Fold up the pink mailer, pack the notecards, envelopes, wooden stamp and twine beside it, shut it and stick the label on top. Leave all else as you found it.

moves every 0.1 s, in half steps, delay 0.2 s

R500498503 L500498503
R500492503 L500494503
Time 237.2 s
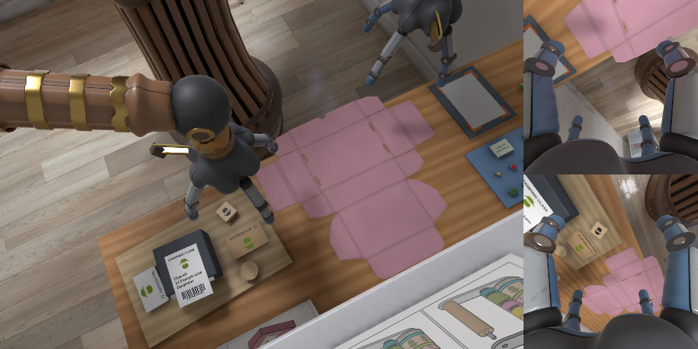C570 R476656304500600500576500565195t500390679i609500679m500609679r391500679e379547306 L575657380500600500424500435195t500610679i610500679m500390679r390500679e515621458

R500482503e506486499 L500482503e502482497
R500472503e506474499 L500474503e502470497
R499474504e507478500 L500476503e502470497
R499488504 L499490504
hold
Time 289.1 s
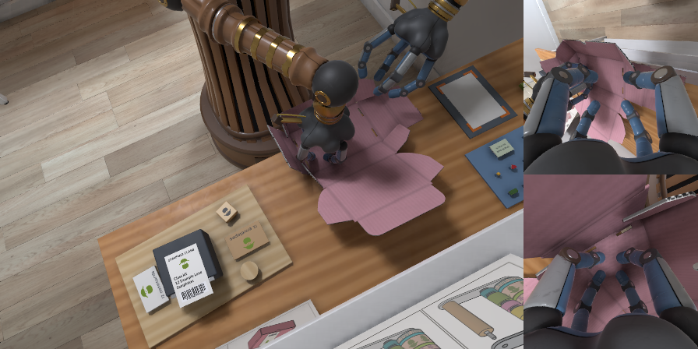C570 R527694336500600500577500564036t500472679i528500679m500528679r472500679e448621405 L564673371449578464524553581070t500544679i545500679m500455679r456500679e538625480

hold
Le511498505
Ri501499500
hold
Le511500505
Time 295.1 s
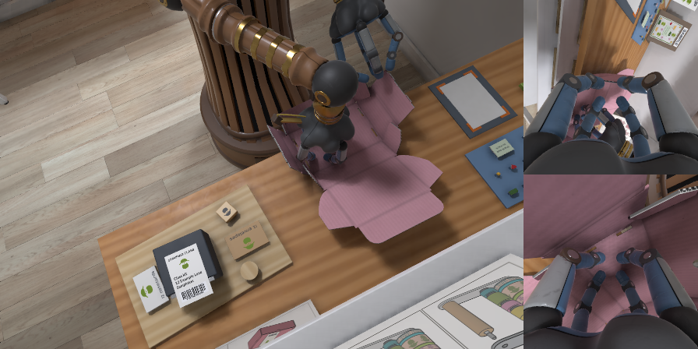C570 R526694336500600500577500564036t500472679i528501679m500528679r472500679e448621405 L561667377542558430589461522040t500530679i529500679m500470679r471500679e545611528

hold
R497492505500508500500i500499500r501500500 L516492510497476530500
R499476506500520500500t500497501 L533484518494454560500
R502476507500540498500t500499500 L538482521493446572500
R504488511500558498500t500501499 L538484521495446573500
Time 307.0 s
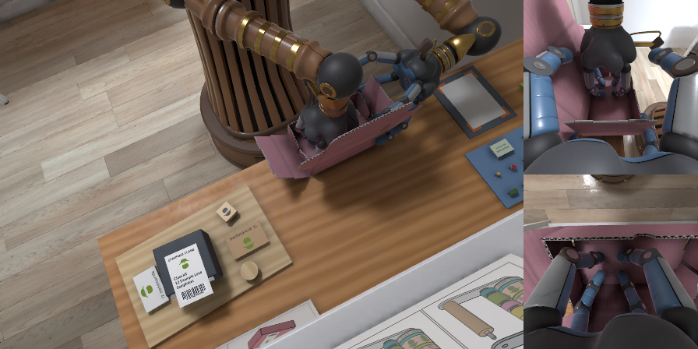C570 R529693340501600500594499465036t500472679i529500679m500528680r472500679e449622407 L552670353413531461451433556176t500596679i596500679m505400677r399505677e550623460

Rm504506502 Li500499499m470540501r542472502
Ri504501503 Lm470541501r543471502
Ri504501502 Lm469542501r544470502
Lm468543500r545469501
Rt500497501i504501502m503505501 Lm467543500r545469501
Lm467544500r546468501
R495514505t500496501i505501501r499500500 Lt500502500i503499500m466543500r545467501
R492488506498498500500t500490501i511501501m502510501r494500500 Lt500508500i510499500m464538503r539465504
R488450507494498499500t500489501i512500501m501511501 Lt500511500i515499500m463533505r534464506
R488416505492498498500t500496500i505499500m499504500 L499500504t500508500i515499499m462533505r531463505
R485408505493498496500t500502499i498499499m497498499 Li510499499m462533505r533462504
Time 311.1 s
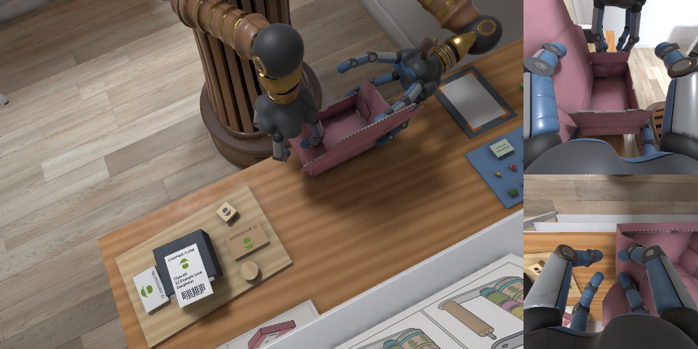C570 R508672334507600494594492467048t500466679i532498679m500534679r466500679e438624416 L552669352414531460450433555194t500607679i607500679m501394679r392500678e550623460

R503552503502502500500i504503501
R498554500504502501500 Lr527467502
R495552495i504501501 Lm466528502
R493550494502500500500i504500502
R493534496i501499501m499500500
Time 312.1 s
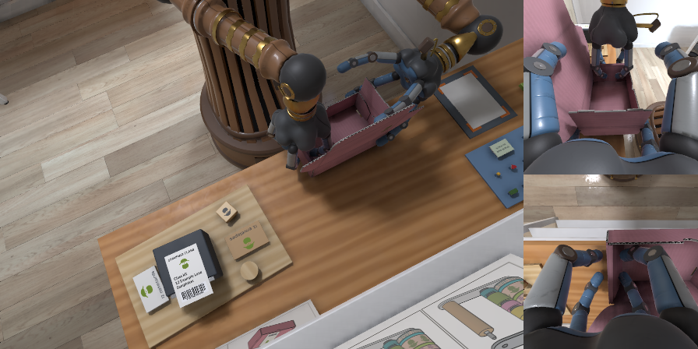C570 R513688335502600497594497466049t500466679i535501679m502535679r466500679e441624413 L552669352414531460450433555194t500607679i607500679m501393679r392499678e550623460

Rt500504500i499499500m498499500r504500500 Lr528468502
R500502498500498500500t500505500m499500500
R501504496t500505500r504500500 Li501499500r528469502
R501504496t500505500r505500500
R499504496t500505500
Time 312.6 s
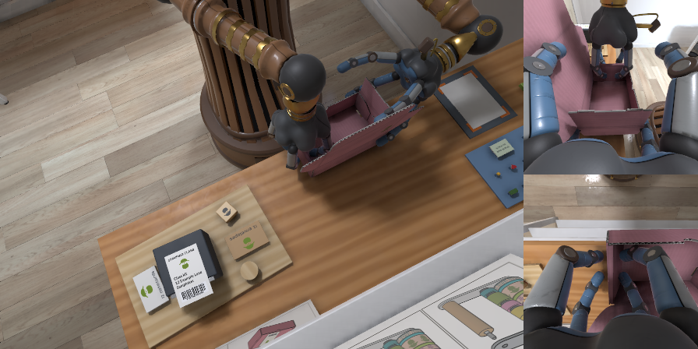C570 R513689334502600497594497467045t500469679i535501679m501535679r469500679e441624413 L552669352414531460450433555194t500607679i607500678m501393679r393499678e550623460

R499502498t500505500i499499499r505500500
Rt500505500r505500500
Rt500505500r505500500
Rt500505500r505500500
Rt500503500i499499500r505500500
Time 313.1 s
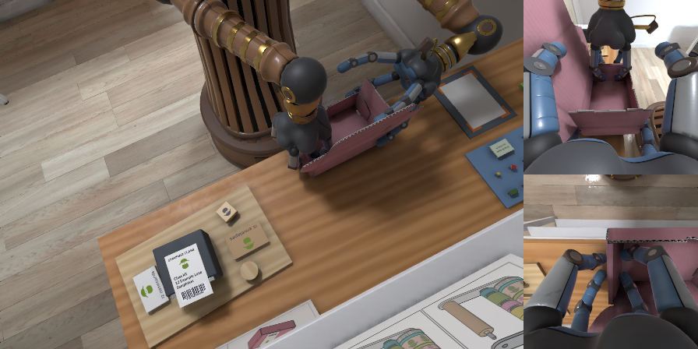C570 R514689334502600497594497467038t500477679i536501679m502535679r475500679e441623412 L552670352414531460450433555194t500607679i607500679m501393679r393499678e550623460

Rt500499500r505500500
Rr505500500 Lr528470502
Rt500504498i495499498m498496499r504500498 Li501499500
Rt500517491i476499489m498477489r522501486
Rt500528482i460499477m498461477r537501472
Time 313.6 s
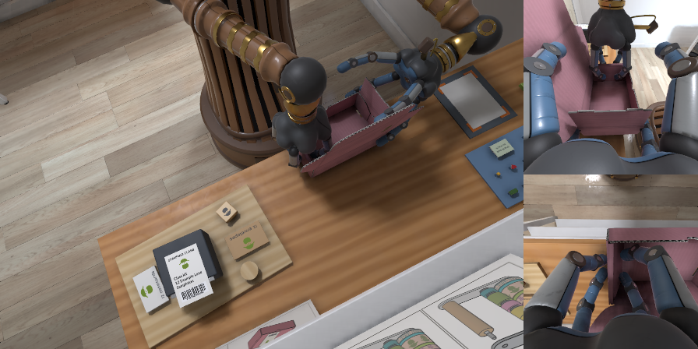C570 R513689334502600497594497467037t500479679i536501679m502535679r481499680e441623412 L552670352414531460450433555194t500607679i607500679m501393679r393499678e550623460

Rt500531479i456498472m498456471r541502467
Ri466493478m494465477r535505471 Lr527470503
Ri480493487m493479486r534502470
R503496503500498500500t500524482i480492488m493479487r534502471 Lr529470503
Rt500525481m492479486r534502470 Lr529471503
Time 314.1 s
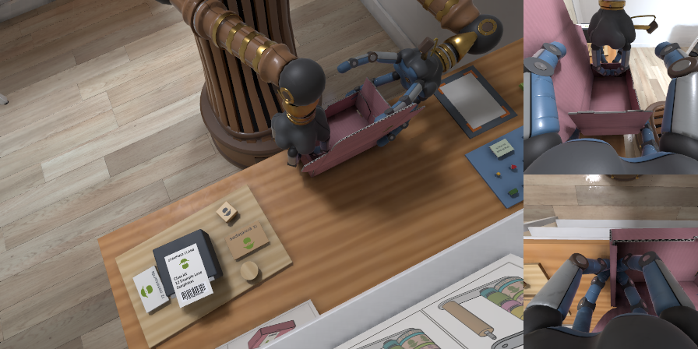C570 R513690333502600497594498467008t500489675i516505670m505516670r491498674e441623412 L552669352414532460450433555195t500607679i607500679m500393679r392499678e550623460

R503498503i480491487m491479486 Li500499500
R503500503t500522484i485490491m490484491r531502474
R503502503t500518488i493489497m490492496r525502481 Lr529472503
R503506503t500515490i499489500m489497499r521503484 Li501500500r530472504
R503508503t500513492i503489502m488501501r519503487 Li501500500
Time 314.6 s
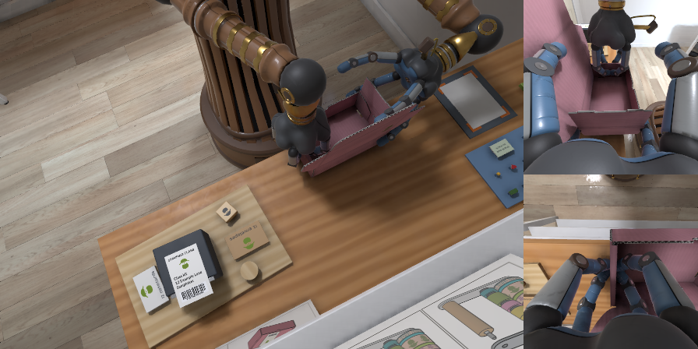C570 R513690333501600497594498467008t500489675i516505671m505517671r491498674e441623412 L552670352414532460450433555195t500607679i607500679m499392678r392499678e550623460

R503512503t500512492i505488503m488503502r517503488 Lm468529503
R503516503t500507496i504490502m488504503
R503516503m491502501r516503489 Lm469529503
Rt500505497i494500496m499494497r508501496 Li501499499m469530503r530473504
Rr507501497
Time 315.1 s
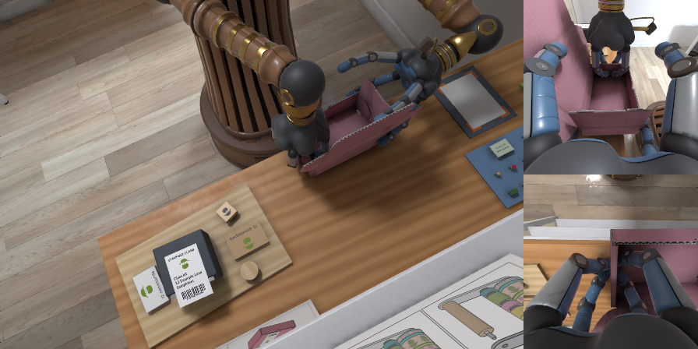C570 R513691333502600497594497467015t500488675i523500675m500523675r491499673e441623412 L552669352414532460450434556195t500607679i606500680m499392678r392499678e550623460

Rt500505497i495501497m500494497
R503508505i497499499m499496498r508502496 Lm470531503
Rm498497498 Li502499499
Rt500505497i498498499 Lr531473504
Lm471531503
R503502505m498498499
R506502499 L499506496m471531503
R514502483i499498500r509502495 L509504480m471531503r531474504
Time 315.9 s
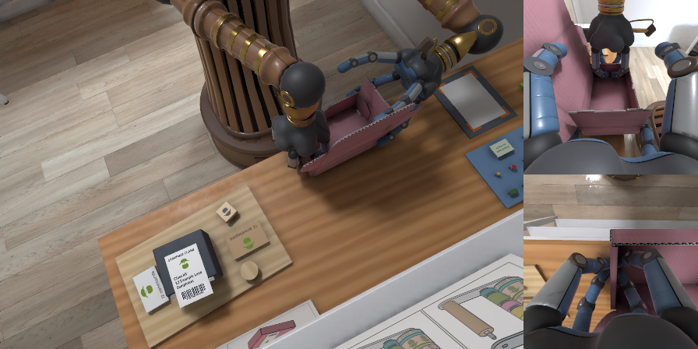C570 R513692333502600497594497467014t500487675i522501673m502521673r490498674e441623412 L552670352414532460450434556195t500607679i606500679m499392678r392499678e550623460

R522502466m497498499 L515504464
R525502457 L517504455m472531503
R525502457 L517504455i502498500r532474505
R522502458i498497499 L517504457
R519502465 L513504464
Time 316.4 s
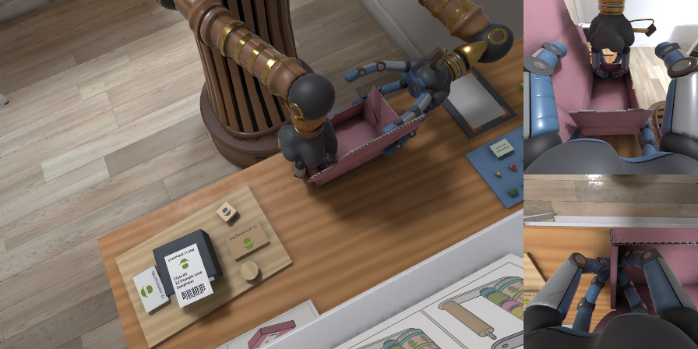C570 R517692326501600497594498467015t500487676i522501674m502521673r490498674e446622406 L556670345414532460450433555194t500607679i607501679m499393679r392500678e553622453

R511504482r509503494 L503504480
L497504495m473530503r533474505
R501504502i499497500m496499500
Lr534474505
Rr510503495
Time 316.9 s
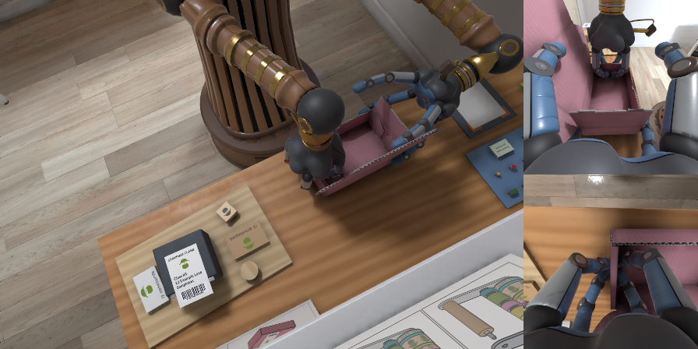C570 R520692320502600497595498467014t500487675i522501674m502521673r490498674e450620400 L559670339414532460450433555194t500607679i608500679m499393679r392499678e557619445

Lr534475505
Rr510503494 Lt500505499i506499498m474525504r529475505
Lt500510496i512499495m474517503r522475504
Lt500514492i520499489m475508499r513476500
Lt500514492i522499486m476504497r508477498
Lt500508494i518499487m478502496r505478497
Lt500503498i513499491m481502497r503480498
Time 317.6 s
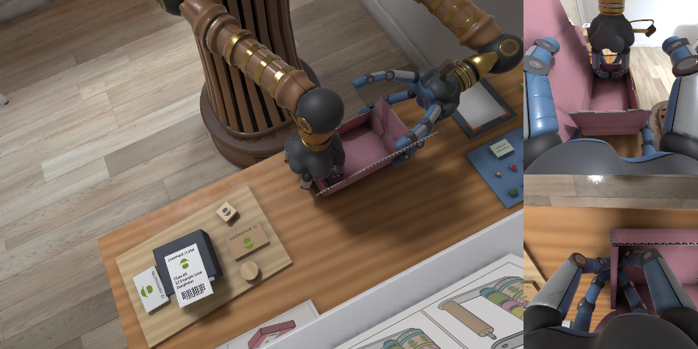C570 R520692320502600497594497467015t500487675i523501674m501522674r490499674e450620400 L559669339414532460450433555195t500619673i619500673m496389677r390497677e557619445

Rr510503494 Lm482501496r502482498
Ri499496500 Li504500497m487501498r500483498
Li502500499m490501499r499484498
Li500499500m493500499r499487498
Rr511503493 Li499499500m495500499r500491498
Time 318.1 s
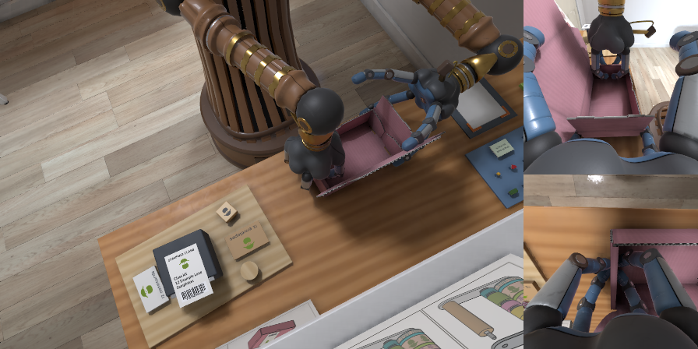C570 R520692319502600497594497467015t500487675i523501674m502522674r490499674e450620400 L558669338414531461451433555195t500625669i632500665m489382671r383490672e557619445

Li497499502m496500500r500494499
Li497499502m498500500r500496500
Li496498503m499500500r500498500
L505502505i496498503m501500501r500500501
L521500513m502500500r501502500
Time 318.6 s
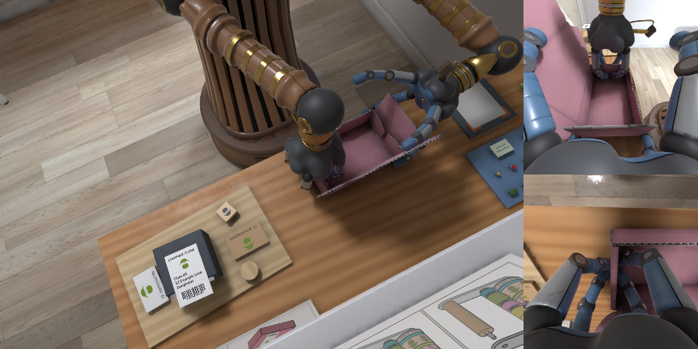C570 R520692319502600497594497467015t500487675i523500674m502522674r490499673e450620400 L559670338414531460451433555195t500625670i629501666m488377669r377486669e557619445

L536496521i498499502m503500501r500504501
L544494523i499499501m504500500r500505500
Rm495499500 L545490525500500498500m507499500r498509500
L551480527501498496500m507499500r498510500
L557470528503498495500m506499499r498507499
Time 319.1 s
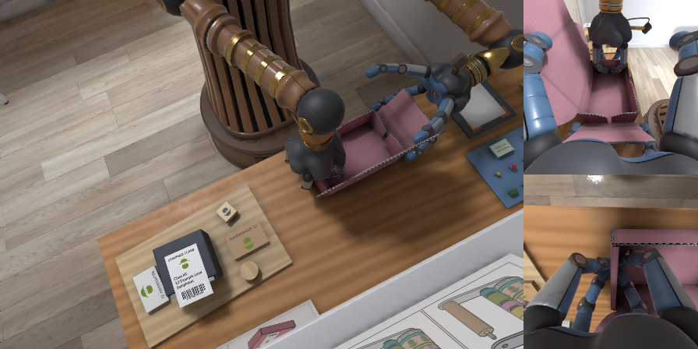C570 R520692319502600497594497467015t500488675i523500674m501522674r490499673e450620400 L567670343414531460451433555195t500625670i624499670m493377670r377491670e560619445

L560466531506500493500
L562462531504500491500i501501499
L562460531504498491500m500499500
Rr512503493 L551466527504498493500
Rm496498499 L525482514503500497500
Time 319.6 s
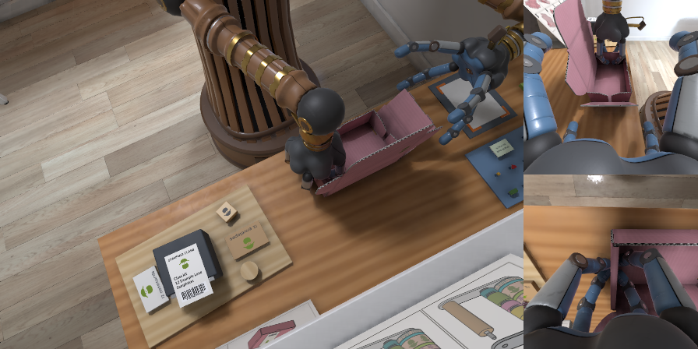C570 R520692319502600497594497467015t500488675i523501674m501522674r490499673e450620400 L584661350417538459445435552195t500625670i624499670m500376669r375500669e563618445

hold
hold
hold
Rr512503492
Lt500513491i495500504m500504504r506500505
Lt500507496i481500508m500519508r519500508
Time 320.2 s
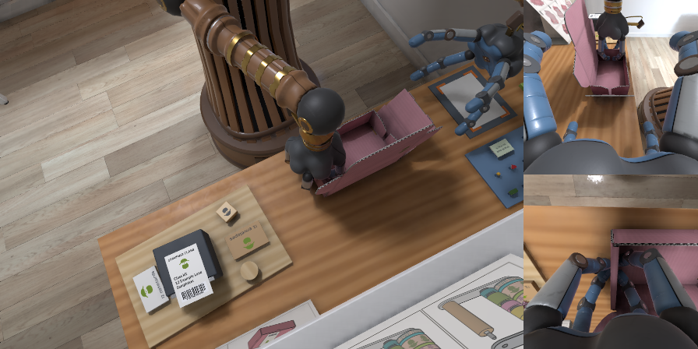C570 R520692319502600497594497467015t500488675i523501674m501522674r490499674e450620400 L589658353418540460443435551195t500625670i625500669m500375669r375500669e565618445

Lt500485509i481500508m500519508r519500508
Lt500480512i480500507m500520507r520501507
L498498501t500471514i480500505m500520505r520501505
Lt500469511i480500504m500520504r520500504
Lt500469509i480500503m500520503r520500503
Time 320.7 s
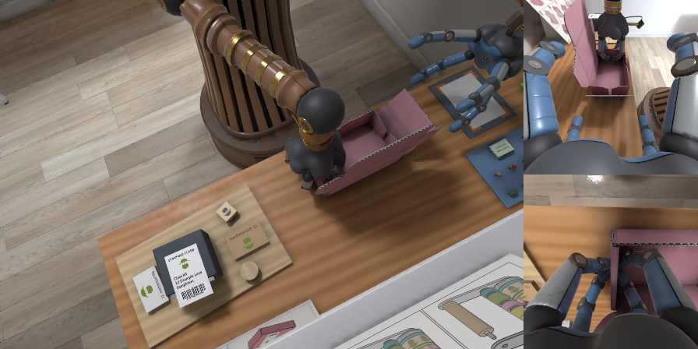C570 R520692319502600497594497467015t500488675i523501674m501522674r490499673e450620400 L589658353418540460443435551195t500618674i606500678m500394678r395500678e565618445

Lt500468506i480500502m500520502r520500502
Lt500468502i480500501m500520501r520500501
Rm496499500 Lt500469500i480500500m500520500r520500500
Ri499495500 Lt500477498i480500499m500520499r520500499
Lt500483495i482500498m500518498r519500498
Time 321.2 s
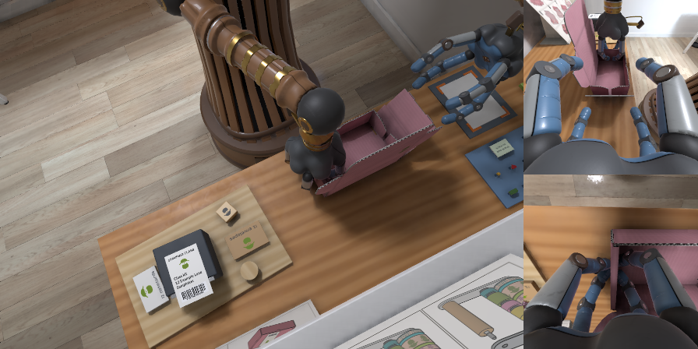C570 R520692319502600497594497467015t500488675i523501674m501522674r490499673e450620400 L589658353418540460443435551123t500568687i574500682m500425683r426500683e565618445

Lt500488494i484500498m500517498r517500498
Rm496498499 L498498501499500498500t500489494i492500497m500509497r509500497
L507500512486510480500i491500498m500510498r510500498
Ri498496499 L519502525469524460500i488500499m500512499r509500499
L527502533461530449500i487500500m500513500r511500500
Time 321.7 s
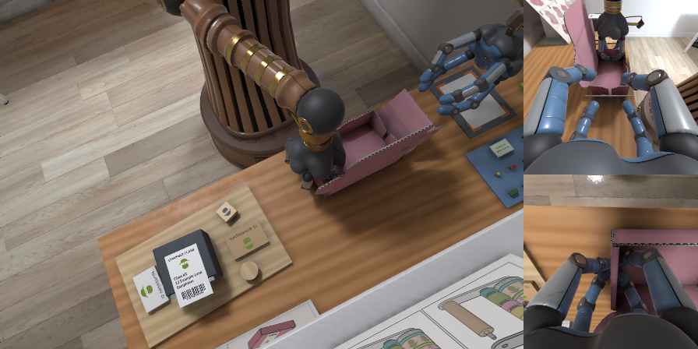C570 R520692319502600497594497467015t500488675i524500675m501523674r490499673e450620400 L589658353418541460443436551066t500538681i548500680m500452680r453500680e565618445

L526502537459532447500t500499500i495500500m500506500r506500500
L525502535460532445500i498500499r502500499
L523502532460532445500i497500500m500502500r503500500
Rm497498500 L519502525464536446500r502500500
Rt500505498 L512502517470538445500r502500500
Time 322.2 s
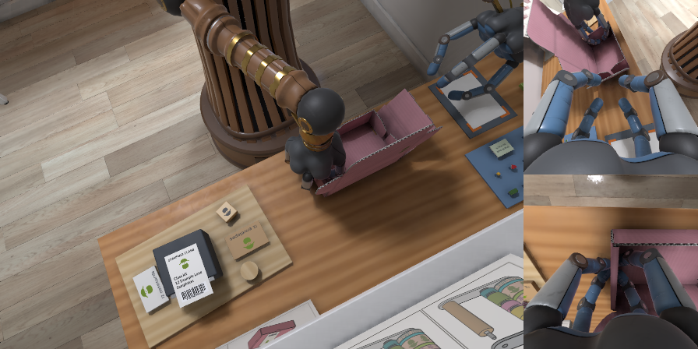C570 R520692319502600497594497467015t500488675i524500675m501522674r490499673e450620400 L597660361431561462443487581050t500534679i537500679m500464679r464500679e562620452

L501500504477542443500
Rm497498499 L491498494485544443500
L480498481494546441500
L472498473500546440500
L471506468505544446500
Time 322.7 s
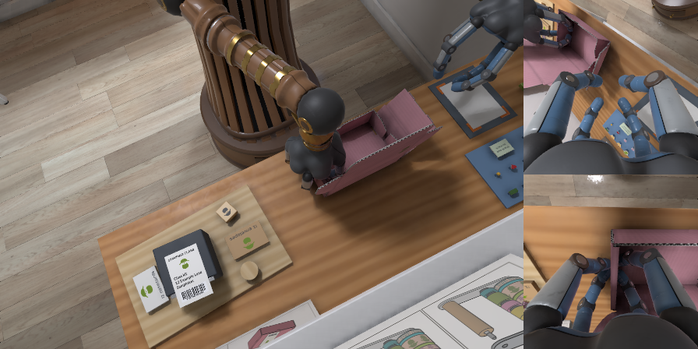C570 R520692319502600497594497467015t500488676i524500675m501523675r490499673e450620400 L600661365455582464484532593048t500534679i534500679m500466679r466500679e556622458

L472518471506538450500
L482532481506524468500
L491546494505510489500
L481540491504500493500
L461524484505498487500
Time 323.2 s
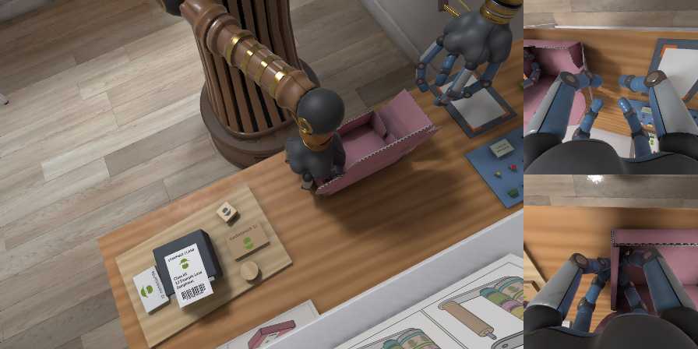C570 R520692319502600497594497467015t500488676i524500675m501523674r490499673e450620400 L595666358485596478532526591048t500534679i534500679m500466679r466500679e551623459

L444508476508498485500
L437498472507498489500
L439494471508498494500
L441494471508498494500
Ri499496500 L445496472508498494500
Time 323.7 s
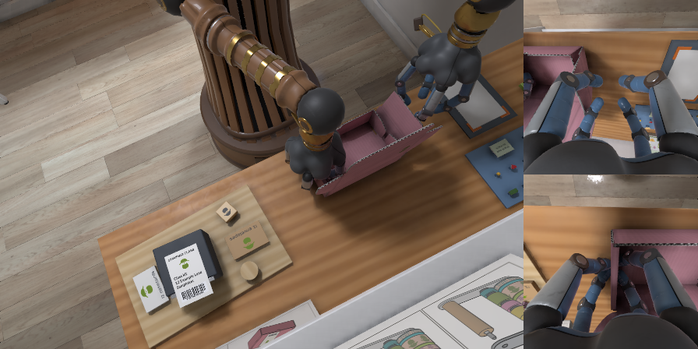C570 R520692319502600497594497467015t500488676i524500675m501523674r490499673e450620400 L585672353494598483534518592048t500534679i533500679m500466679r466500679e548623459

Rr512502493 L447498471508498494500
L451504472508500494500
L455510473508500494500i501498500
Ri498496499 L469526482507500496500
L487542495504500499500i504497501m501499500
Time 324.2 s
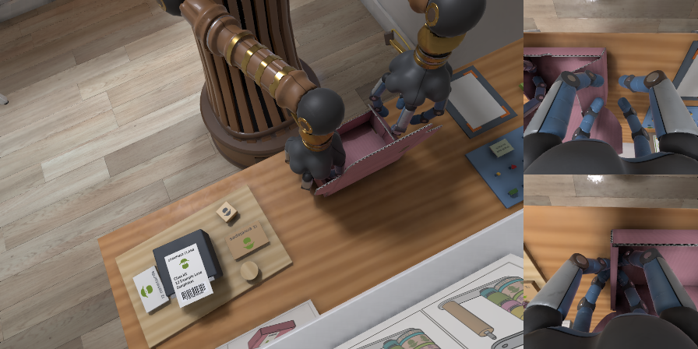C570 R520692319502600497594497467015t500488676i524500675m501523674r490499673e450620400 L571672346501600491534508594048t500534679i532502678m500466679r466500679e548622452

L498550500
L502552500501500502500i504499501
L504548501
L507546504502498500500i504500502
L507532504
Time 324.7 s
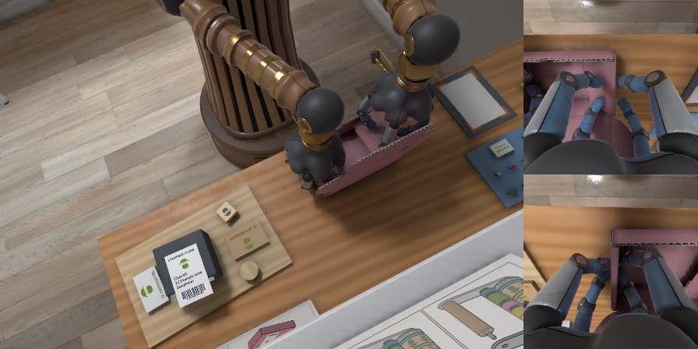C570 R520692319502600497594497467015t500488676i524500675m501523674r490499673e450620400 L567682343502600496534503594048t500534679i532499678m500466679r466500679e548621448

Li501502501m499501500
Ri498497499m497498499 Li499502501
Li499502500m498501500
Rr512501492 L500500502i498502500
Li497503499m497502499
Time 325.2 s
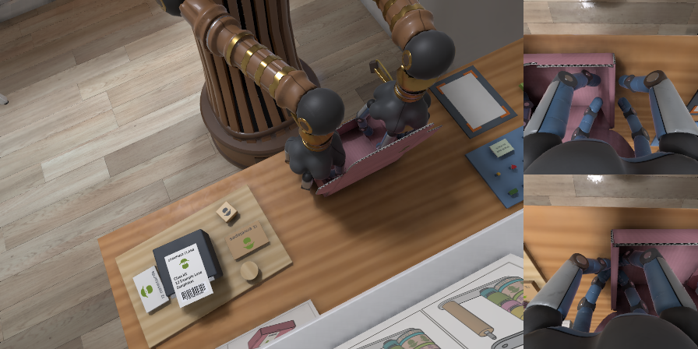C570 R520692319502600497594497467015t500488676i524500675m501523674r490499673e450620400 L568689343501600497533503594049t500534679i537498680m502465679r466500679e549621448

Lt500495500i497502499m499501500r506500500
L500502502
Rm498497499 L498504501t500494500i498501499m500501500r506500500
L498504501500498500500t500494500r506500500
L498502501t500494500r506500500
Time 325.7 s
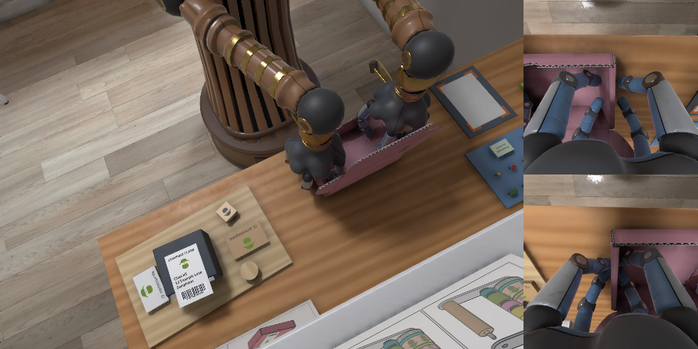C570 R520692319502600497594497467015t500488676i524501675m502523674r491499673e450620400 L568689343501600497533503594044t500530679i535499680m500466679r469500679e549621448

Lt500494500r506500500
Lt500499500r506500500
Lt500493496i489501496m499511496r510500495
Lt500481488i471501485m499529485r527499483
L498500500t500470480i458501473m499542473r540499469
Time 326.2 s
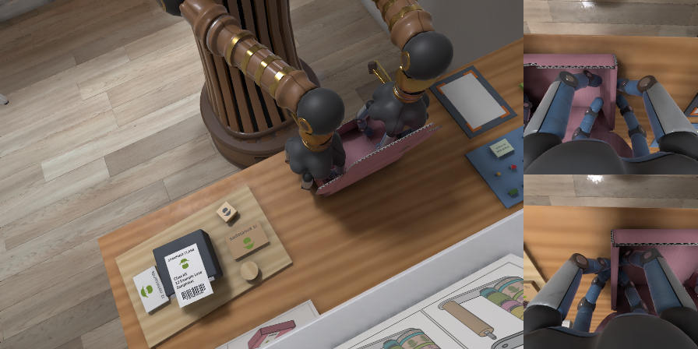C570 R520692319502600497594497467015t500488676i524501675m502523674r491499673e450620400 L568689343501600497532503595038t500524680i535499679m501466679r476500680e548621448

Lt500469478i459503472m497542471r541497467
Lt500470479i471508480m493531478r535494472
Rm498499500 Lt500477484i477504484m497524483r527493480
hold
Lm496525482r526492481
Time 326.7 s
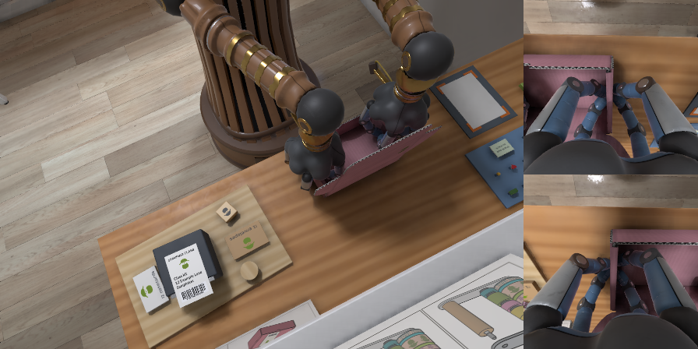C570 R520692319502600497594497467015t500488676i524500675m501522674r490499673e450620400 L568690343502600497532502595009t500515674i514496669m504486670r489504672e549621448

Ri499498500m498498499 Lt500477484i476505482
Lm497526480
Li475505481r526491481
Lt500478485r525491482
hold
Li474506480m497527479r524490483
L494500499t500483489i480506485m497522484r518489489
L494504499t500488493i485507490m497516489r510488494
L494506499t500491495i489507493m497512492r506488497
L494508499t500493497i491507495m498510494r504489499
L494510499t501494497i493507496m498508495r503489499
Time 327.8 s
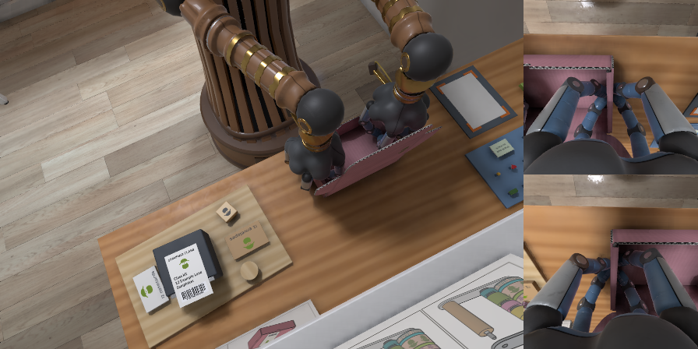C570 R520692319502600497594497467015t500488676i524500675m501523674r490499673e450620400 L568690343502600497532502595009t500515675i514496670m504486670r489504673e549621448

L494514501t501495498i494507497m498506496r502490500
Rm499498499 L494516501t501496498i495507497r501490500
Lt500494496i501503501m496500500r507496495
Lt500494496i502503502m496499501r507496495
Lt500494497r507496496
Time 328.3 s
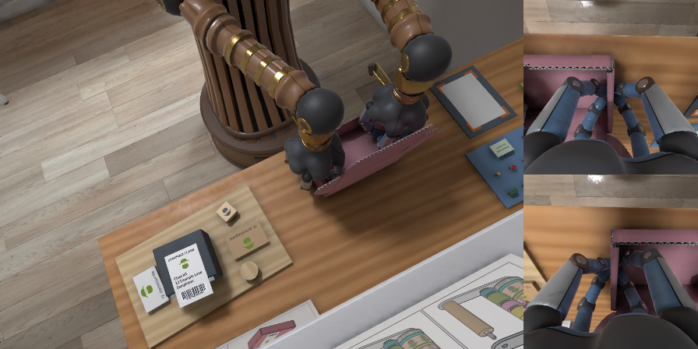C570 R520692319502600497594497467015t500488676i524500675m501523674r490499673e450620400 L568691343502600497532502595011t500516676i515497670m504486670r487504674e549621448

Lt500496498i499503500r505496498
hold
Li498502499m497501500r504496498
Rt500504498r510501494 Lt500497498m498501500r503497498
Rt500502499i500499500m499499500r504500498 L494506501t500499500i499501500m499501500r502499500
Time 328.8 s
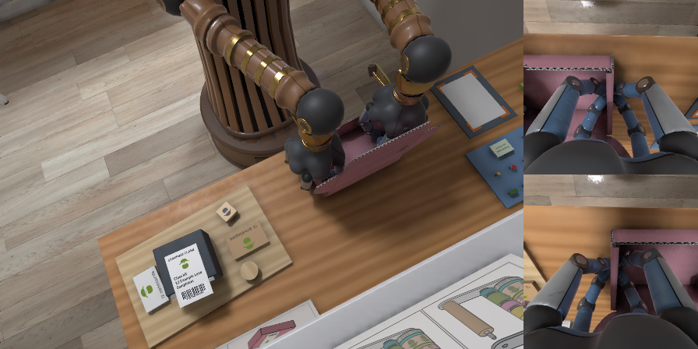C570 R520692319502600497594497467015t500488676i524500675m501523674r490499673e450620400 L568692343502600497532502595012t500516675i517498672m503484671r488504673e549621448

Rt500499500i501500500m500501500r499500500 L494502501t500501500i501500500m500499500r500500501
R501502504t500499500 Lt500501500r499500500
Rt500499500i502500500m500502500r499500500 L494502501t500501499i502500500m500498500r498499499
Rt500498499i503500500m500503500r498501499 Lt500502499i503500500m500497500r498499499
R500496502t500495500i505500501m500506501r495501500 L496498501t500505500i506500501m499494501r494498501
R501472504t500483501i511500502m499512503r483502503 L496474501t500513502i512501504m498488504r485497504
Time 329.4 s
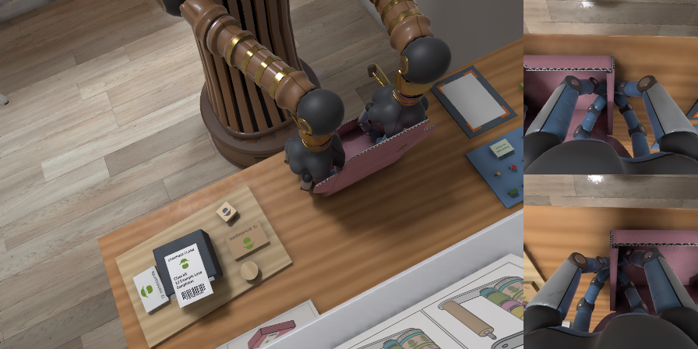C570 R520693319502600497595498467019t500485677i525501675m502524674r488498674e450620400 L568692343502600497532502595016t500518675i518497672m504482671r486505673e549621448

R501444506t500480502i510500503m499511503r479502504 L497444503t500515503i512502505m498488505r481495505
R501428506t500488502m499507503r484501504 L499430506t500509503i509502505m498491505r487497504
R499428506t500497501i502499502r494500502 L500430508
R484442498498500500500i499499501m499499501r499500501 L513444513500500500500i501501502m499498502r499500501
R468460488i497500501m500497501 L528462519498500500500t500499500
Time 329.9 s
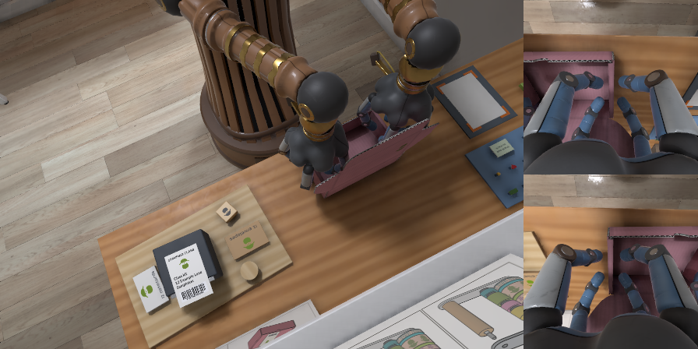C570 R520681320502600497595497468051t500466678i537501678m501536678r467500678e449620400 L567680343502600496533503595045t500533678i532499677m501469677r468500678e548621448

R472480489498500500500i496500500m500496500 L525480516
R486492497m500497500 Lm499500501
L501498502500500498500
hold
R500500500 L500500502
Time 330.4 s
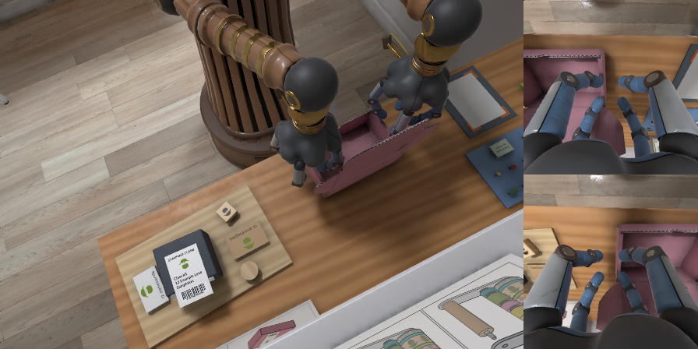C570 R515673319503600495595496468047t500467679i533500679m500533679r467500678e448621401 L572673346502600495533504594046t500533679i532500678m500467679r467500679e549622450

R500512498 L499512498
R499526498 L499528496
R499528498 L499528496
R498522500 L498520500
R498518501 L500518502i501500501
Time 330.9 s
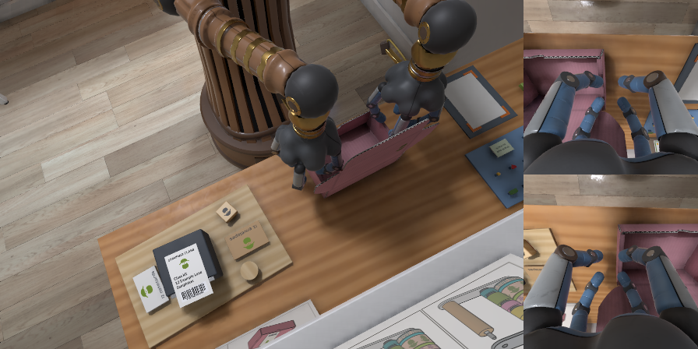C570 R515677318502600495595496468046t500467679i533500679m500533679r467500678e448621401 L572677345502600496533503594045t500533679i532500678m500467679r467500679e549622450

R498522501i503501502 L501522502i502499502
R498524500i504501503 L501522502i503499503
R496520499m501500501 Li504498504m502499500
R496506499i506502504 L504506501i505498504
R496490499i507502505 L503488503i506498505
